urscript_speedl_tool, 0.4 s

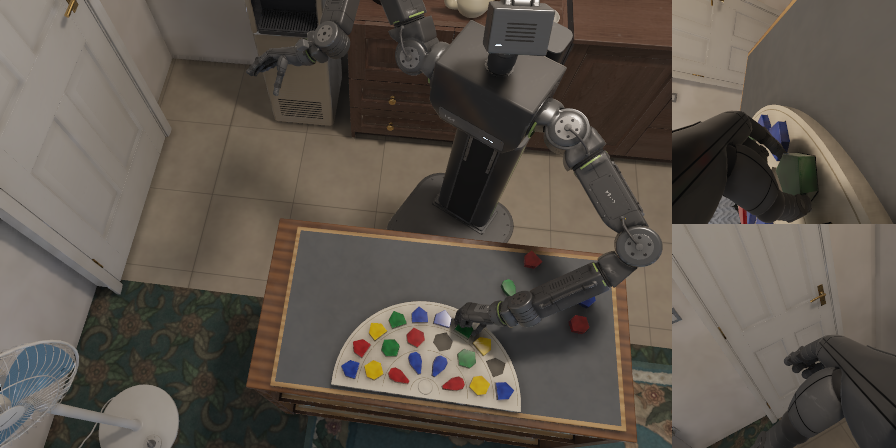R -235 1102 889, -59 53 -61, -69 6 72, 81, tips 13 -10 103, 18 89 104, 3 90 105, -11 90 102, -24 88 86. L 281 1521 367, -29 87 -40, 82 1 -58, 26, tips 13 -11 105, 12 -63 105, 6 -37 53, -9 -36 47, -18 -35 43. Base. Camera 1570, -4 91 41, 100 5 0

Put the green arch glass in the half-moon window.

speedl(in_tool([0.000, 0.000, 0.000, 0.00, 0.00, 0.00]), a=5) # right
rq_move(0) # right
set_thumb([0.000, 0.000, 0.000]) # right
set_index([0.000, 0.000, 0.000]) # right
set_middle([0.000, 0.000, 0.000]) # right
set_ring([0.000, 0.000, 0.000]) # right
set_little([0.000, 0.000, 0.000]) # right
speedl(in_tool([0.006, 0.000, 0.010, 0.00, 0.00, 0.00]), a=5) # left
rq_move(220) # left
set_thumb([0.000, 0.000, 0.000]) # left
set_index([0.000, 0.000, 0.000]) # left
set_middle([0.000, 0.000, 0.000]) # left
set_ring([0.000, 0.000, 0.000]) # left
set_little([0.000, 0.000, 0.000]) # left
set_base([0.000, 0.000, 0.000])
